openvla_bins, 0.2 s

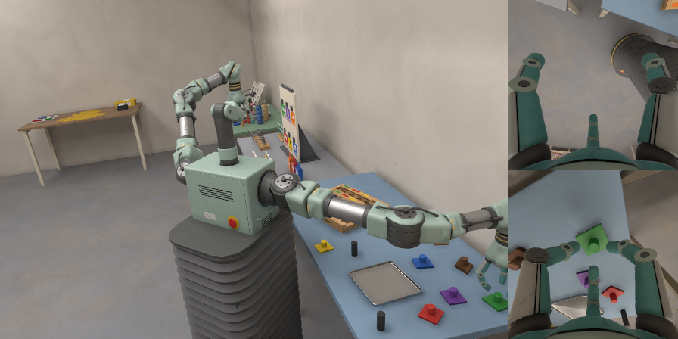R 697 330 1043, 11 92 37, -66 35 -66, 45, tips 0 -31 146, 26 16 146, -26 15 146. L -73 -239 1795, 11 92 37, 82 13 -56, 142, tips 0 82 147, 71 -41 147, -71 -41 147. Base. Camera 1648, -11 -92 -37

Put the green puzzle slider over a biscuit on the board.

129 139 133 128 128 128 68 128 130 128 125 126 128 131 126 128 128 128 128 128 128 128 255 128 128 128 128 128 128 128 128 128 128 128 128
